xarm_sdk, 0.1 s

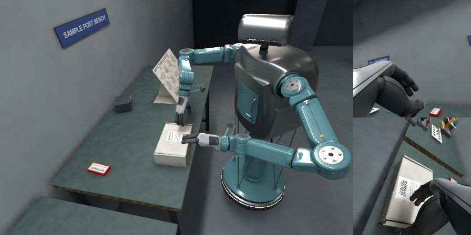R 484 -27 935, -18 -15 -97, 75 62 -24, 67, tips 15 6 125, 21 89 126, 3 87 125. L 541 211 1009, 67 -60 -43, -68 -27 -68, 20, tips 15 -29 125, 21 -64 125, 4 -64 125. Base. Camera 677 800 1604, -14 -78 -61, -96 25 -10
right.set_servo_cartesian([484.0, -27.3, 935.4, -166.2, 0.0, 129.6])
right.set_gripper_position(597)
right.move_thumb(15.1, 5.6, 124.6)
right.move_index(20.7, 88.7, 125.5)
right.move_middle(3.4, 87.3, 125.4)
left.set_servo_cartesian([541.1, 211.1, 1009.0, -122.8, -36.5, -111.0])
left.set_gripper_position(177)
left.move_thumb(14.9, -29.1, 124.7)
left.move_index(20.9, -64.2, 125.4)
left.move_middle(3.8, -63.9, 125.2)
base.move(0.0, 0.0, 0.0)

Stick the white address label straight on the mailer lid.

right.set_servo_cartesian([475.1, -62.2, 963.5, -166.2, 0.0, 128.6])
right.set_gripper_position(600)
right.move_thumb(15.2, 5.5, 124.6)
right.move_index(20.6, 89.0, 125.7)
right.move_middle(4.4, 88.6, 125.0)
left.set_servo_cartesian([541.2, 210.9, 1009.0, -122.8, -36.5, -110.9])
left.set_gripper_position(173)
left.move_thumb(14.8, -29.2, 124.7)
base.move(0.1, 0.1, 0.0)
